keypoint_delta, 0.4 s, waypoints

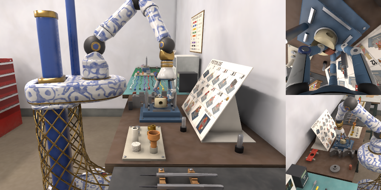R 113 251 956, 0 99 -15, 100 1 3, 23, tips 0 -24 145, 13 8 145, -17 9 146. Base. Camera 337, 0 24 97, 100 1 0

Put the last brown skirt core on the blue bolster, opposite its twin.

R500472500495501500504501501t500501500i502501500m499501500
